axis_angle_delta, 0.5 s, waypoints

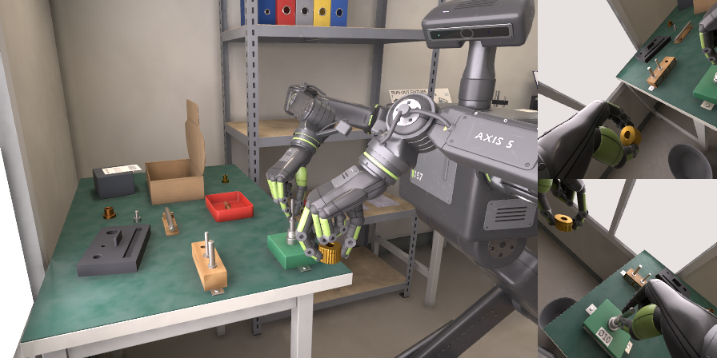R 404 -20 108, -7 13 -99, 90 43 -1, 0, tips 15 36 125, 16 56 126, 6 45 65, -10 42 57, -22 41 52. L 400 231 144, 0 -1 -100, -99 16 0, 25, tips 15 -27 124, 24 -68 125, 6 -66 125, -11 -43 56, -22 -42 51. Base. Camera 574 732 417, -15 -94 -29, -99 16 0

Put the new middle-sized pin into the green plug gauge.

right position: 0.0 0.0 -1.2; rotation: -0.40 -0.89 0.20 0.4; thumb: 0.2 0.9 -0.2; index: 0.1 -0.9 -0.3; middle: 0.0 0.0 0.0; ring: 0.0 0.0 0.0; little: 0.0 0.0 0.0
left position: 0.0 0.0 0.0; rotation: -0.63 0.61 -0.48 0.2; gripper: 1.0; thumb: 0.3 -2.7 -0.9; index: -0.2 1.7 -0.5; middle: 0.0 1.2 -0.4; ring: 0.0 0.0 0.0; little: 0.0 0.0 0.0
base: 0.0 0.0 0.0
